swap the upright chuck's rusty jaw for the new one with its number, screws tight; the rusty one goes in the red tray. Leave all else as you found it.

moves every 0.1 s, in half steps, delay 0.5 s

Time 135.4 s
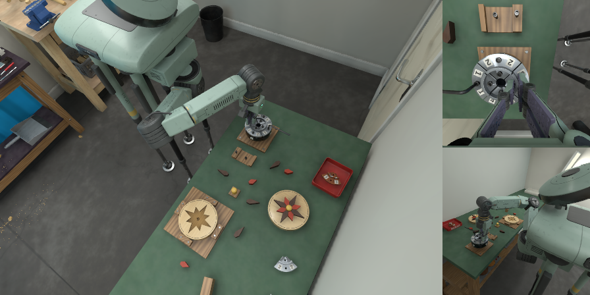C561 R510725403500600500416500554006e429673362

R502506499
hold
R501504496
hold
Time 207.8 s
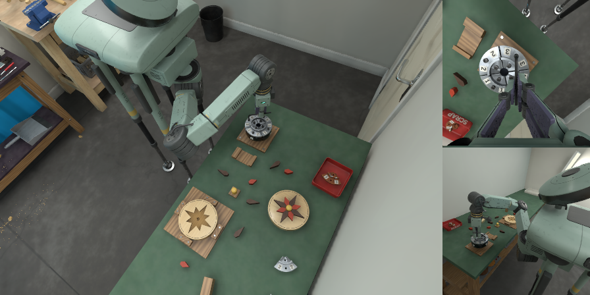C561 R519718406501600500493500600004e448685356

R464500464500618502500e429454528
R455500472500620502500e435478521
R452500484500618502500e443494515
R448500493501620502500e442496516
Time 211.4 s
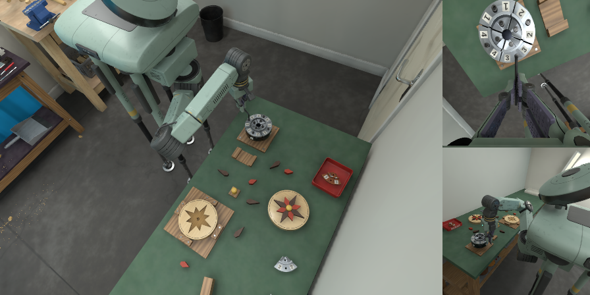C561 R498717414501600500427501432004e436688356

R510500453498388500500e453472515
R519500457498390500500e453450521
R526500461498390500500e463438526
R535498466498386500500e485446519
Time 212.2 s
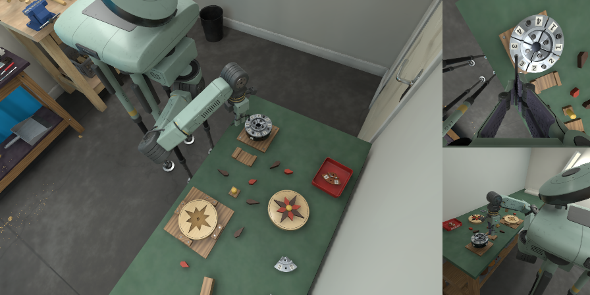C561 R498717396500600500569500428004e422688358

R550500515499378498500e557494494
R545500526498378500500e561496495
R539500534498378500500e562504493
R531500543499376498500e555506495
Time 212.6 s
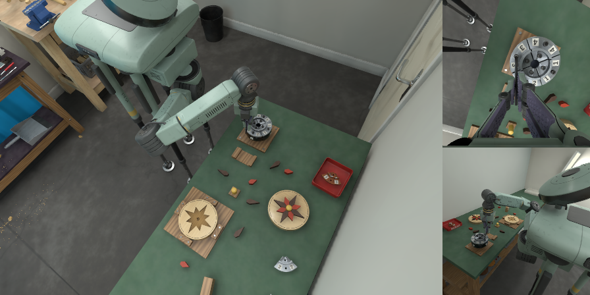C561 R507717393500600501600500503004e427682359

R519498546500382498500e549510496
R510500542500402500500e540508498
R503500530500430500500e530512497
R500502516500460500500
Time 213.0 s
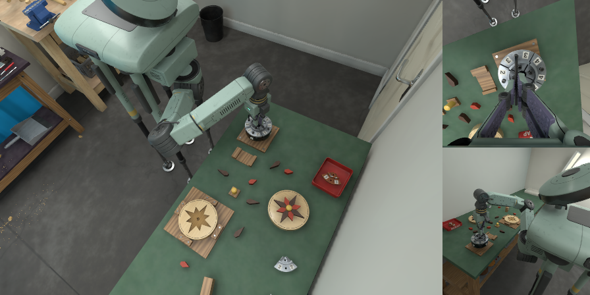C561 R517717397500600500562500578004e439681358

R499504506
hold
R500504500
R500504498
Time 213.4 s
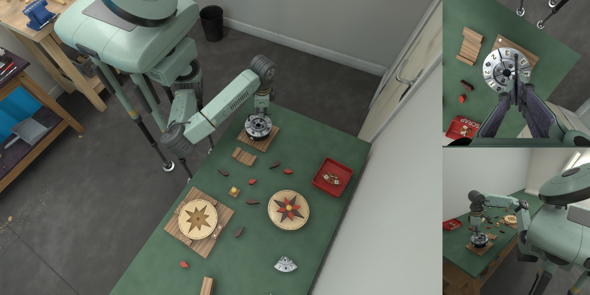C561 R520717406500600500496500600004e448683357

R500506500
R500504500
hold
hold
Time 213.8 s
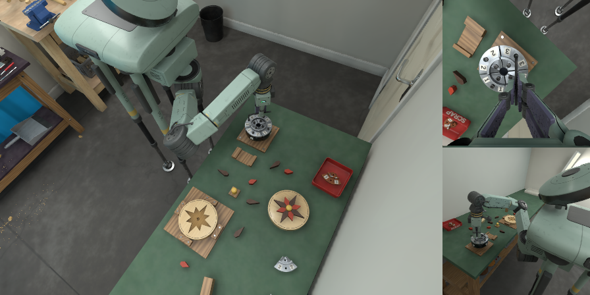C561 R519718406501600500491500600004e449684357

R500500490500524500500
R500500477500552500500
R494500466500582500500
R486500457500602500500e440458518
R478500457500610500500e430450524
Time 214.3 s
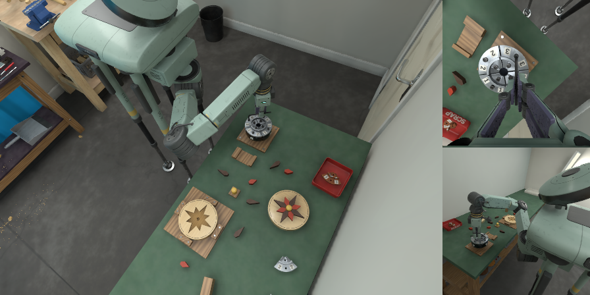C561 R519719406501600500491500600004e449685357

R468500463500610500500e429454528
R462500470500612502500e440478518
R456500479500612502500e447494514
R453500488500612502500e448500512
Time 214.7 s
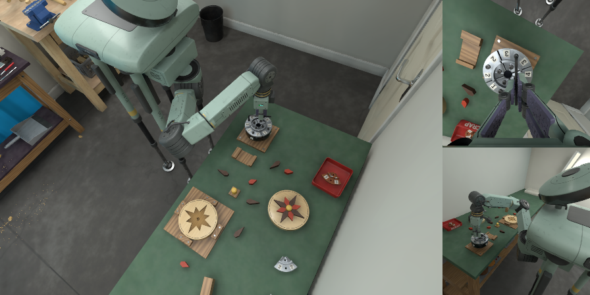C561 R519719401501600500533500594004e440679358

R451500498500614502500e450500512
R452502509501612502500e453500513
R454502517502612500500e457500514
R458502527502610500500e466502512
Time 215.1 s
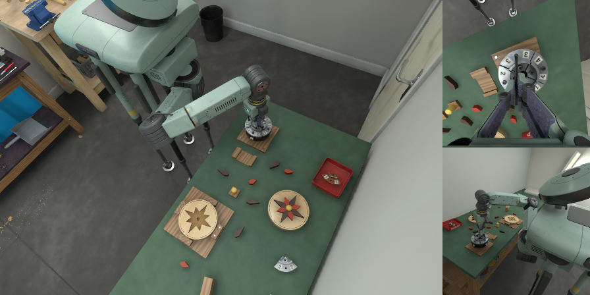C561 R512719394501600500591499542004e427674362

R465500534501610502500e477500509
R473500541503612503500e487500503
R480500547504614501500e500500500
R492500549502612500500e512496495
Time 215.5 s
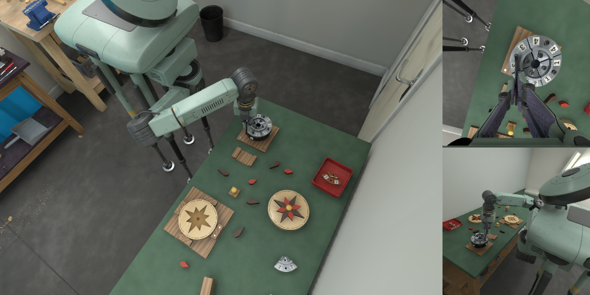C561 R502719393501600499593499462004e416674366

R500500548502610500500e528500488
R509502548502612499500e535494490
R519502546502612499500e545494486
R529500542502614499500e561502480
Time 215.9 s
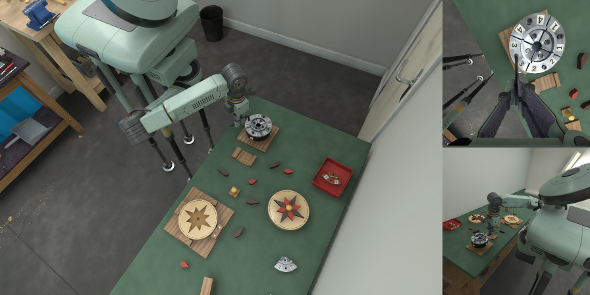C561 R495719400500600499537499407004e413673367

R537500534504614499500e566504482
R541500527502614499500e564502483
R545500517502612499500e564506485
R548500508503612497500e556506491
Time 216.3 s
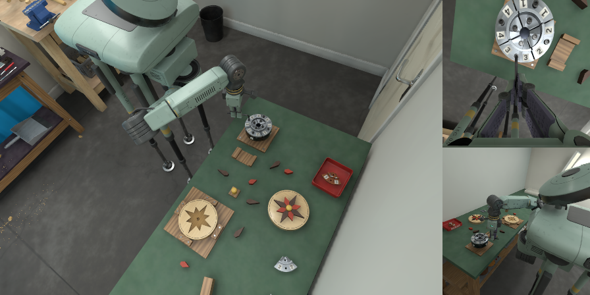C561 R495719410500600499460499408004e419671366

R548500500503608497500e544502497
R539502493500592498500e524488504
R529500491500570498500e507476514
R516496494500540498500
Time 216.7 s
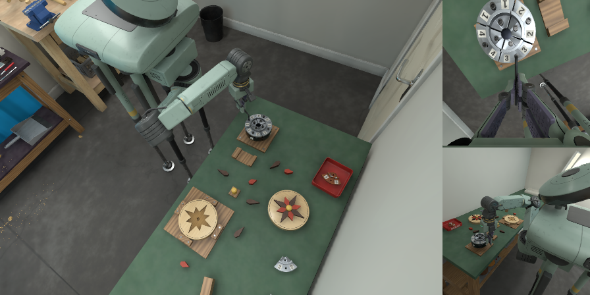C561 R503719417499600499406499467004e434671363

R504492499500510498500
R488492505499470498500
R475496510498438500500
R461498507500410500500
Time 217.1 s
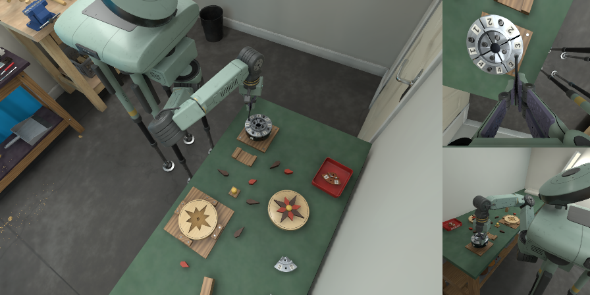C561 R511719417500600500407499536004e440669363

R452498500500390502500
R449500491500380500500e487562478
R451502482498378501500e477552484
R457500473498386501500e474548487
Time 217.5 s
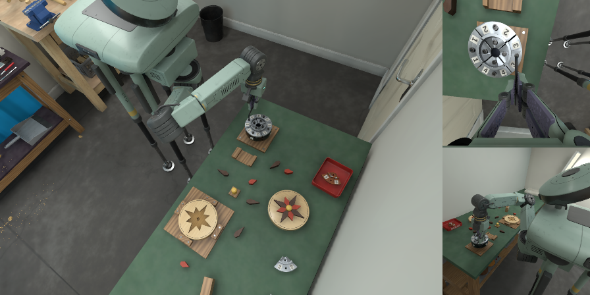C561 R511718417501600500406501533004e440671362

R467500467498388501500e481552487
R475500461500388502500e482552489
R480500456498388500500e476542496
R491500452498390500500e468520502
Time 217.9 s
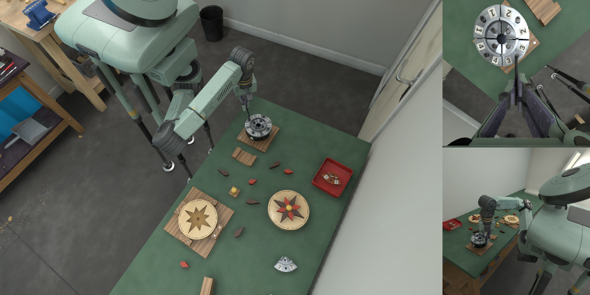C561 R502717416501600500410502457004e437685357

R501500453498390500500e461494509
R509500455498392500500e457470516
R519500457498390500500e458452520
R526500461498388500500e467440525
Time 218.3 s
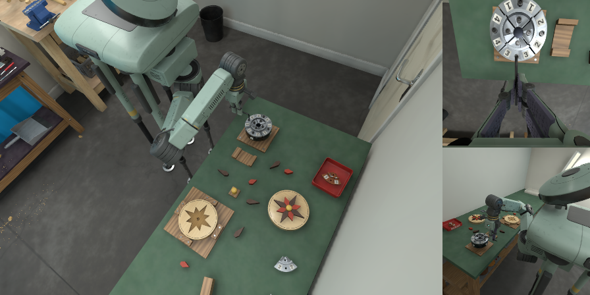C561 R495717409501600501469501405004e432695354

R535500468499386498500e486446521
R542498473499386498500e507458512
R548498483499382498500e528472503
R551500492498378500500e548492491
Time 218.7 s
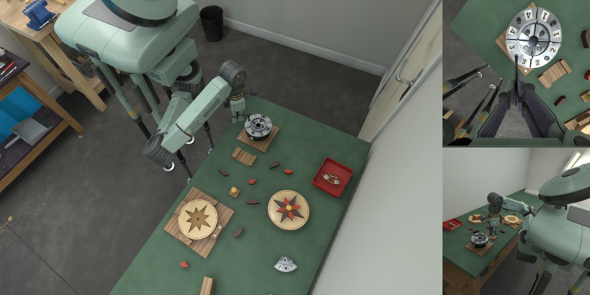C561 R496717399500600501545500411004e424691357

R550500504499378498500e555494493
R549500516499376498500e562502491
R545500528499378498500e559494496
R539500534498382500500e562506493
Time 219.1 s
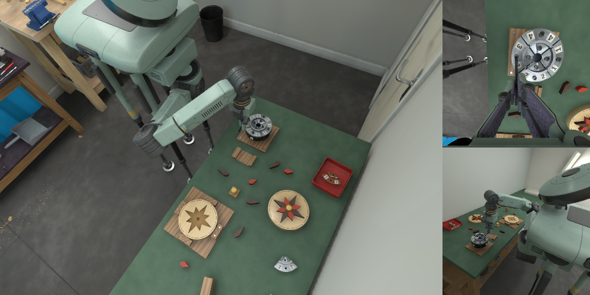C561 R503717393500600501596500472004e424682360

R529500542498380500500e554500497
R520500544500386500500e550508496
R509500539500404500500e535504499
R503500530500430500500e525508498
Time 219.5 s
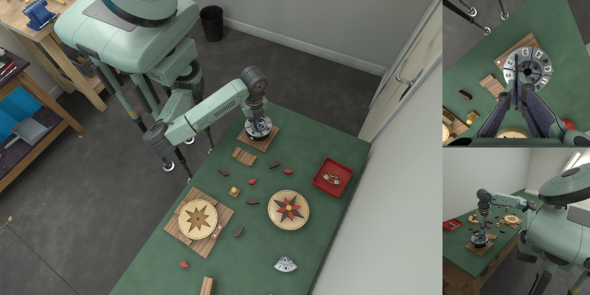C561 R514717395501600500583499556004e436682358

R500502516500462500500
hold
R500504500
R498504500
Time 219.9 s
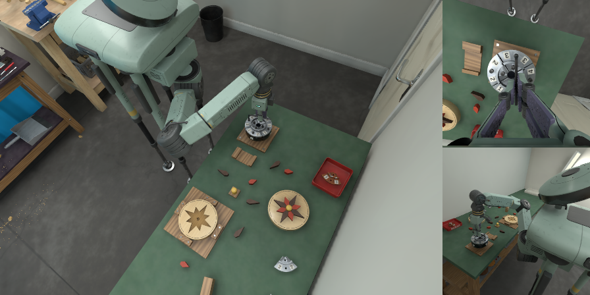C561 R519717403500600500515500599004e447683357

R498506500500500500500
R500506500
hold
hold
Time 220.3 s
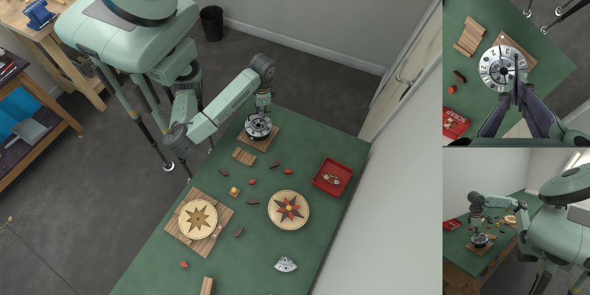C561 R519718406500600500490500600004e449684357

R500500498500504500500
R500500490500524500500
R500500477500552500500
R494500466500580500500
